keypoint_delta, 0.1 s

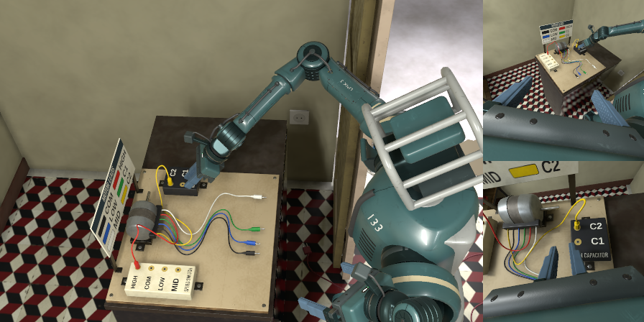R -218 1310 1074, -62 78 -6, -7 2 100, 21. L 108 1025 570, -61 52 59, 73 11 67, 110. Base. Camera 1398, -4 75 66, 100 5 0

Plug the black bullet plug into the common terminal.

R507481466536524503538525503 L500500500 B500500500
